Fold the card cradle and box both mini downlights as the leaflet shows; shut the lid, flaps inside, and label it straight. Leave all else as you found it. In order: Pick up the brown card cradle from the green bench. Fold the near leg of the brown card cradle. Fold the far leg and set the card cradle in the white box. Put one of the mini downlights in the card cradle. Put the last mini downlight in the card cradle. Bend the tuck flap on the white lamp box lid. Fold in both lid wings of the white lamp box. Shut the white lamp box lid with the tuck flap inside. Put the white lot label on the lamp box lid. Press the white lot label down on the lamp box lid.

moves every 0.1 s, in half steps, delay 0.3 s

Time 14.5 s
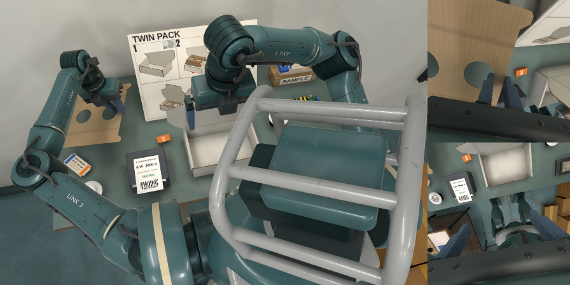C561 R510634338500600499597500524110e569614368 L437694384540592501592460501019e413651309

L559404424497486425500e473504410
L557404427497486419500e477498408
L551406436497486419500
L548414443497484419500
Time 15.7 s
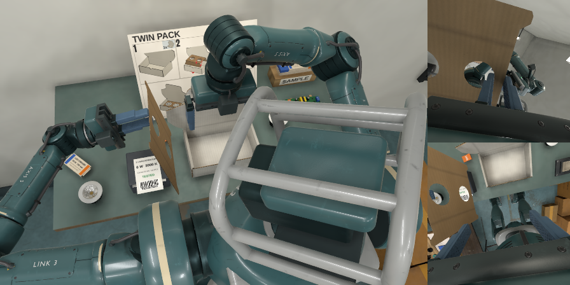C561 R510634338500600499597500524110e569614368 L473645349594476523473405514019e404649265

L506500500500500500500
hold
hold
B499500500
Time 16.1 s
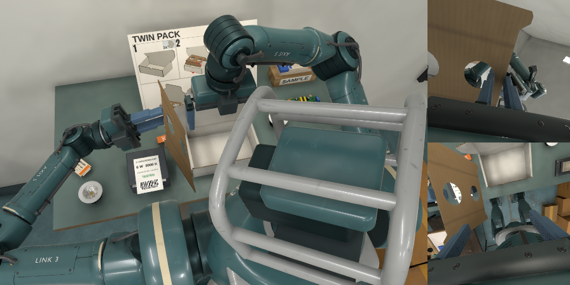C561 R510634338500600499597500524110e569614368 L477645350594474523470406514019e404650266

B491500500
B476499500
B460499500
B450499499
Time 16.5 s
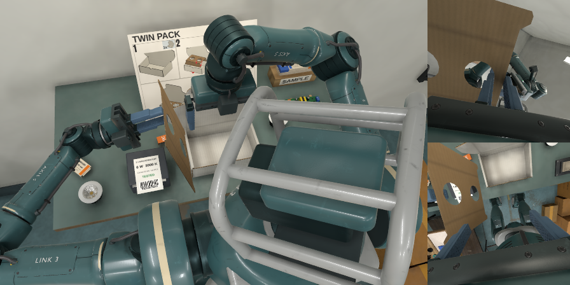C561 R510635338500600499597500524110e570614367 L477645349594475523471405514019e404650265

B447499499
B452499500
L499502501 B463499500
B480499500
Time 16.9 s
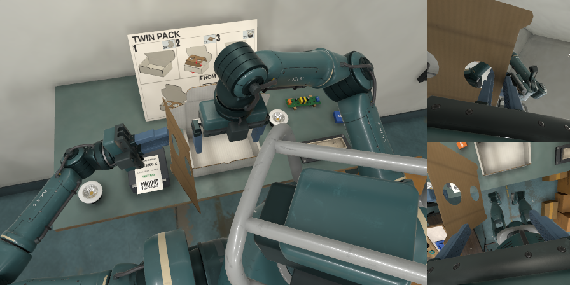C561 R514634321500600499597500524110e573614354 L482644333594475523471405514019e408650253

hold
hold
hold
hold
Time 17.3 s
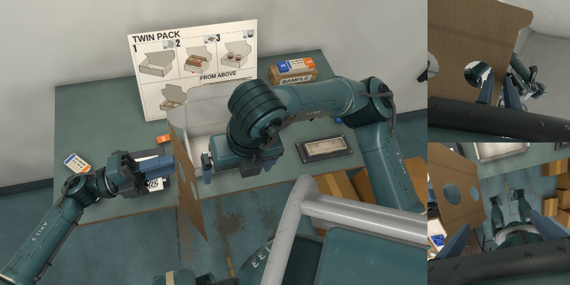C561 R518634308500600500597500524110e578614338 L486644319594475523471405514019e412650237

hold
hold
R502506504499500504460
R507530519492504525460e568520526
